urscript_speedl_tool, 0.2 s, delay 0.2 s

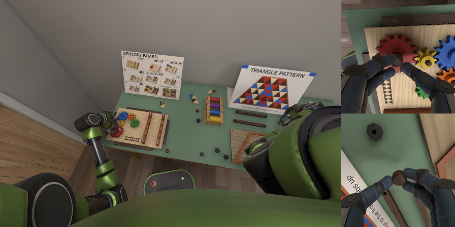R 702 763 368, -1 100 0, -46 0 -89, 13, tips 0 -16 145, 12 16 146, -12 13 146. L -347 761 319, 0 100 0, 30 0 95, 8, tips 0 14 145, 12 -11 147, -12 -11 147. Base. Camera 838, 0 87 48, 100 0 0

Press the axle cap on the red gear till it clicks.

speedl(in_tool([0.004, 0.003, -0.001, 0.00, 0.00, 0.00]), a=5) # right
rq_move(255) # right
set_thumb([0.000, -0.005, 0.001]) # right
set_index([0.000, 0.005, 0.002]) # right
set_middle([0.000, 0.000, 0.000]) # right
speedl(in_tool([-0.003, -0.004, 0.016, 0.00, 0.00, 0.00]), a=5) # left
rq_move(255) # left
set_thumb([0.000, -0.012, 0.000]) # left
set_index([0.000, 0.005, 0.000]) # left
set_middle([0.000, 0.006, 0.000]) # left
set_base([0.000, 0.000, 0.00])
